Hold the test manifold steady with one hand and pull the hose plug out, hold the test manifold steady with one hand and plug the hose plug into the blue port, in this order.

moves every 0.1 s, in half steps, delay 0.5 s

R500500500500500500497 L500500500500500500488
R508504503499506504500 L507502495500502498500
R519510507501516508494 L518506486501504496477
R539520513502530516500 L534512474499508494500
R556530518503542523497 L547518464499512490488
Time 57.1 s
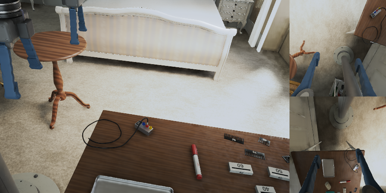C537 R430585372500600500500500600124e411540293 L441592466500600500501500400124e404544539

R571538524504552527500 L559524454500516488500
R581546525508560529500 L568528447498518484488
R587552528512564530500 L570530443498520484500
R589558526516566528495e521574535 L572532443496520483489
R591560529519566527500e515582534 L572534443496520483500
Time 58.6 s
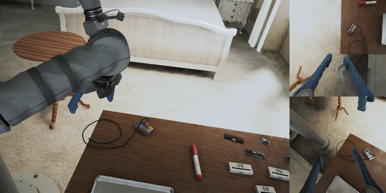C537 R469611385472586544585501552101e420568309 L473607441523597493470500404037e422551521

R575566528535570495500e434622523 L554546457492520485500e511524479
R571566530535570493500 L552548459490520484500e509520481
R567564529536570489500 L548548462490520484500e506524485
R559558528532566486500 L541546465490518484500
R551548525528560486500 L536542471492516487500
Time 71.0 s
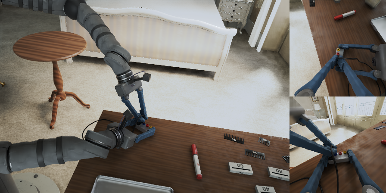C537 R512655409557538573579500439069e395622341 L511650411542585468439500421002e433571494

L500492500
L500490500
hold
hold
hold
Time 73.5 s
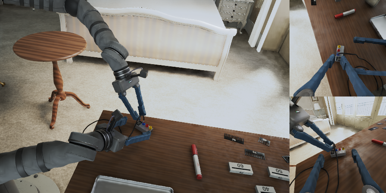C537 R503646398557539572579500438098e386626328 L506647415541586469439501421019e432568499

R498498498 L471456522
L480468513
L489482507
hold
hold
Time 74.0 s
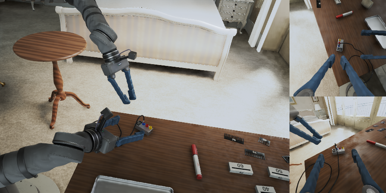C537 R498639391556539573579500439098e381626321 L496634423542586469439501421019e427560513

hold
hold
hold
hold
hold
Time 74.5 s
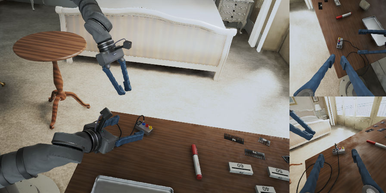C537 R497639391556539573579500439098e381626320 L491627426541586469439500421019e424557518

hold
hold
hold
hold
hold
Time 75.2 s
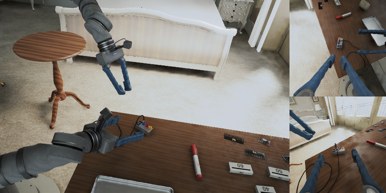C537 R497639391556539573579500439098e381626320 L491627426541586469439500421019e424557518

done
